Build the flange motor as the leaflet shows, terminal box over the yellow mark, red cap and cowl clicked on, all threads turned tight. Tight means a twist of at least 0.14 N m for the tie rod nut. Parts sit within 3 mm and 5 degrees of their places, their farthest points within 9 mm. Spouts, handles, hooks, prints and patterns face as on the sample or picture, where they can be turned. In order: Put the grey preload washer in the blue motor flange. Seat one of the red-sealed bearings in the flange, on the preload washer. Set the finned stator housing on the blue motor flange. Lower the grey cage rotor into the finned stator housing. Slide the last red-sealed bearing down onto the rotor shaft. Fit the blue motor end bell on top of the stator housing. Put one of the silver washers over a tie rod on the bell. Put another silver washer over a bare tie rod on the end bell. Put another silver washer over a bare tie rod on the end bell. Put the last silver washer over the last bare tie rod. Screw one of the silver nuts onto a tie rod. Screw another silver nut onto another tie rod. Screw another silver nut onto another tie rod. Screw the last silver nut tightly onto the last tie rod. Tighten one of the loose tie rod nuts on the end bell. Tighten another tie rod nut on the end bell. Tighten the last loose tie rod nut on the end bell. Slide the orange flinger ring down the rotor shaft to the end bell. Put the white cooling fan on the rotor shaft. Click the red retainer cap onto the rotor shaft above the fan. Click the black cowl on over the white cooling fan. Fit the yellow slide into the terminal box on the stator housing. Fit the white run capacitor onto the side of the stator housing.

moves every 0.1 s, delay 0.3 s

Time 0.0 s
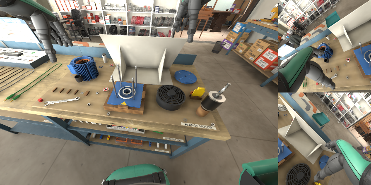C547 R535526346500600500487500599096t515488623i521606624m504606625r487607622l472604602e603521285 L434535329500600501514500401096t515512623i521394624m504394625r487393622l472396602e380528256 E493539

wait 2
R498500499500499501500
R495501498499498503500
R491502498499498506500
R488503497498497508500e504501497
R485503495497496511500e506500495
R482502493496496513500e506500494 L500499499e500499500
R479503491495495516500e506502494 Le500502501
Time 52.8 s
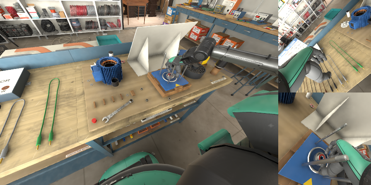C550 R549587359511599505457500591011t517528606i517565608m506544574r490540566l478539559e617532277 L390537269500600500525500403040t515481624i521426626m504425625r488425622l473423609e383530172 E475543

Rt500499500i500499500m500500501r500501500l501500500
Rt500503500m500500501r500500501
Rt500503501i499501502l500500501
Rt501505498i501495498m500500499r500500499l500500499
R500503500t500502500i499500500m499500500r499500500l500500501
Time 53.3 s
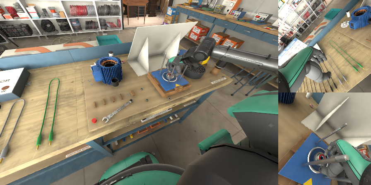C550 R549587359511599505457500591006t517530606i518560607m506543574r490541565l479539559e617532277 L390537269500600500525500403040t515481624i521426626m504425625r488425622l473423609e383530172 E475543

R500506500i500502500m500500501l500500501
R500508500m500500501r500500501
R501508500
R501511499
R501513499i499501502
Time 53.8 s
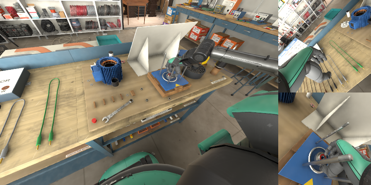C550 R549589359511599506457500591003t518533606i518560607m506543574r490540566l479539560e617532277 L390537269500600500525500403040t515481624i521426626m504425625r488425622l473423609e383530172 E475543

R501514500t500498502
R501514500
Rt501497503i499502503
Ri499503504
Rt501497504
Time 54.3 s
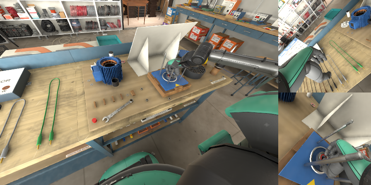C550 R549591360511599507457499590002t517534605i518559606m506543575r490540566l479539560e617533278 L390537269500600500525500403040t515481624i521426626m504425625r488425622l473423609e383530173 E475543

Rt501496504i499504505
hold
R502508499t501496504i498504505
R502502499t501495505i498505506
R501489500
R501475500t501496503
R501462500t500500499i500501500
R500457499t500502497i501498497e501502500
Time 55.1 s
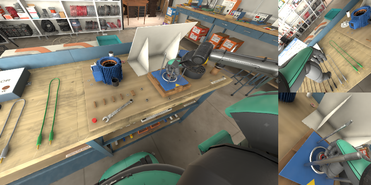C550 R549590359511599506457499590004t518533608i518561609m506543574r490540566l479539560e617532278 L390537269500600500525500403040t515481624i521426626m504425625r488425622l473423609e383530172 E475543

R500459499t499503497i501497496
R500464500
R500475501
R500484501
R500492500
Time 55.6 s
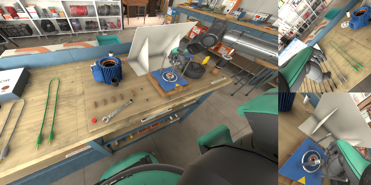C550 R549573359511599506457499590005t518532607i518562609m506543575r490540566l479539560e617533277 L390537269500600500525500403040t515481624i521426626m504425625r488425622l473423609e383530172 E475543

hold
hold
hold
Rt500499501i500501502
Rt501492509i499510511m500501510r500500503
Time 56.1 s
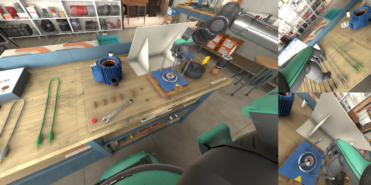C550 R549565359511599505458500591004t517533606i518561608m506543575r490540566l479539560e617532278 L390537269500600500525500403040t515481624i521426626m504425625r488425622l473423609e383530172 E475543

Rt501478517i499526517m499509531r499501525l501497513
Rt499464516i501538513m497538547r496527550l499509537
Rt498467508i504531504m498559537r497557549l494542546
Rt497478499i502513499m499551516r499557527l492562528
R500500500i502505499r499542504l495550505
Rt499495498m500509499r501521497l497525494
Rt500498499r500513497l500514494
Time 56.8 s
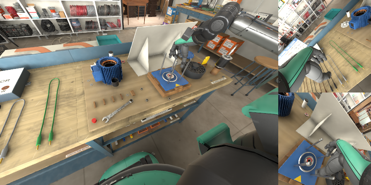C550 R549565359511599505457500590087t516494625i520603625m504590626r487579623l475563607e617532279 L390537269500600500525500403040t515481624i521426626m504425625r488425622l473423609e383530172 E475543

Rt500499500r500504499l502512494
Rr500498500l503509495
Rt500502501i501500500m500499500r500496501l502505497
R501496499t500512501i500494500m500493500r500491501l500493504
R501491500t500511501i500489500m500488500r500487500l499491505
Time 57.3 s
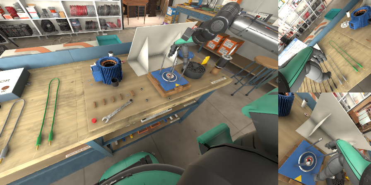C550 R549565359511599505458500591096t515488623i521604625m504606625r488611621l471601604e617532278 L390537269500600500525500403040t515481624i521426626m504425625r488425622l473423609e383530172 E475543

R499483500t500511500i500489500m500488500r500488500l500491504
R497476500t500511500i500489500m500488500r500489500l500491504
R494475499500502501500t500506500i500495500m500490500r500489500l500492503
R491480498500504501500t500506500i500495500m500495500r500495500l500493502
R484485497500509501500t500503500i500499500m501500500r500496500
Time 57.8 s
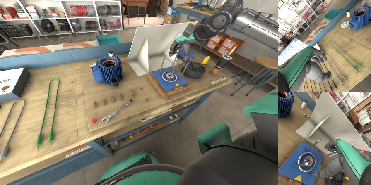C550 R549561359511599505457500591079t515500624i521593625m504595625r488596622l472596606e616532279 L390537269500600500525500403040t515481624i521426626m504425625r488425622l473423609e383530172 E475543

R475488496500514501500t500510500i500496500m500499500
R467491495500518501500t500501500i500498500m500498500
R463493494500519501500t500508500i500495500m500496500
R462493494501519501500t500497500i500501500m500499500
R462493493501519501500i500501500e465494538
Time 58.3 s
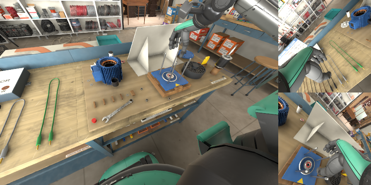C550 R542551358510599504469499595061t515510624i521585625m504587625r488586622l472587609e612532288 L390537269500600500525500403040t515481624i521426626m504425625r488425622l473423609e383530172 E475543

R462493493500519502500e461493536
R462494493500519502500e457490533
R462494494500519502500e456484528
R463494494500519501500e459474521
R464495495500519501500e460466514 Le500500501
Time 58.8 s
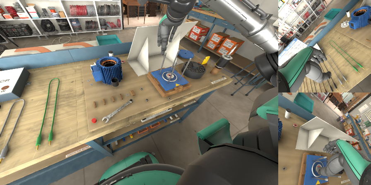C550 R522548354509600502504498600059t515510624i521584625m504584625r488585622l472587609e595530308 L390537269500600500525500403040t515481624i521426626m504425625r488425622l473423609e383530172 E475543

R465496497501519502500e461463508
R468498499501520502500e461465504
R470499501501520502500e461471502
R470502504501519502500e459477501
R469505507501518502500e457484501
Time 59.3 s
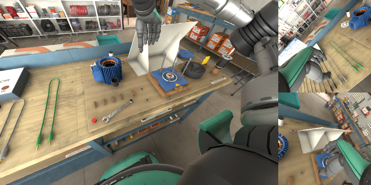C550 R503545352507600500538498592059t515510624i521584625m504585625r488585622l472587609e574516318 L390537269500600500525500403040t515481624i521426626m504425625r488425622l473423609e383530172 E475543

R469509511500518502500e456490500
R470513515500518502500e455491497
R472516519501519502500e455494495
R475517522501519502500e453498494
R478518522501518502500e455505494
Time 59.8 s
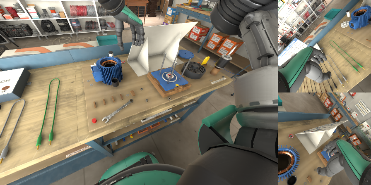C550 R487547354504600499568498574059t515510624i521584625m504585625r488585622l472587609e551505318 L390537269500600500525500403040t515481624i521426626m504425625r488425622l473423609e383530172 E475543

R480517520501517502500e456513495
R484515516501513501500e466516495
R490515510501508501500e479516499
R496514505501504501500e490512502
R499512502e498507502
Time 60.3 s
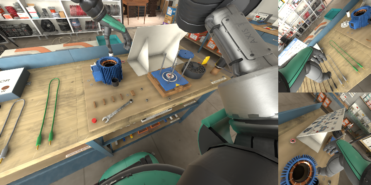C550 R473556365501600499588500547059t515510624i521584625m504585625r488585622l472587609e527506315 L390537269500600500525500403040t515481624i521426626m504425625r488425622l473423609e383530172 E475543

R500510501500500500500e498504501
hold
hold
hold
hold
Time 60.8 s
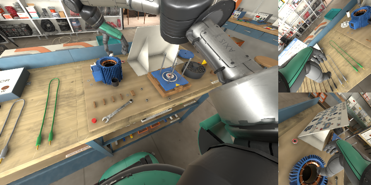C550 R470563368500600500592500540059t515510624i521584625m504585625r488585622l472587609e521511315 L390537269500600500525500403040t515481624i521426626m504425625r488425622l473423609e383530172 E475543

hold
R501499500
hold
R501499500
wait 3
R500504499
R501510498
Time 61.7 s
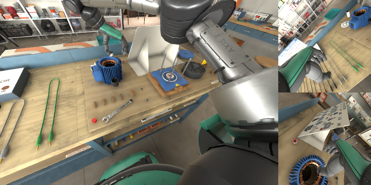C550 R471563368500600500592500540059t515510624i521584625m504585625r488585622l472587609e521511315 L390537269500600500525500403040t515481624i521426626m504425625r488425622l473423609e383530172 E475543

R501520498500501500500
R501527499
R500532499
R500534500
R500534500
R500531500
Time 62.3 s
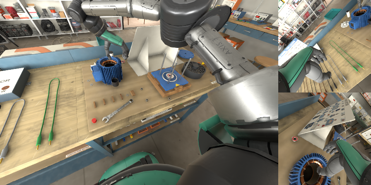C550 R471571367500600500592500539059t515510624i521584625m504585625r488585622l472587609e522515316 L390537269500600500525500403040t515481624i521426626m504425625r488425622l473423609e383530172 E475543

R500523500
R500514500e498504500
R500506499
R500502499
hold
